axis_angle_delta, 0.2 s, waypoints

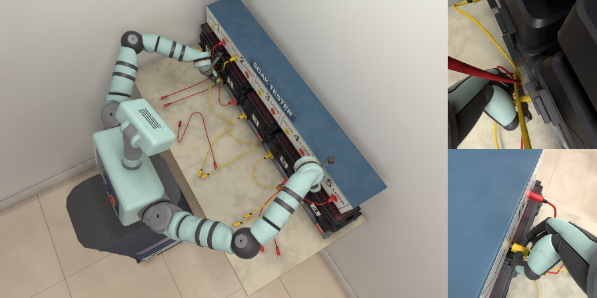R 664 -351 238, 47 47 -75, -11 -81 -57, 2, tips 14 27 91, 16 45 93, 6 38 52. L 624 286 52, 42 -58 -70, 10 -74 67, 1, tips 12 -29 90, 15 -47 92, 5 -38 53. Base. Camera 207 -456 1265, 20 32 -93, 87 -49 2

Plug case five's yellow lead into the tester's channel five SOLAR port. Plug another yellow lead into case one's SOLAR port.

right position: 0.2 0.0 -0.1; rotation: 0.05 0.95 0.29 0.2; gripper: 0.0; thumb: 0.5 2.5 -1.7; index: 0.6 -2.3 -2.1; middle: 0.0 0.0 0.0
left position: 0.4 0.0 0.3; rotation: 0.17 -0.65 -0.74 0.3; gripper: 0.0; thumb: 0.7 -2.3 -1.6; index: 0.6 2.3 -1.9; middle: 0.0 0.0 0.0
base: 0.0 0.0 0.0
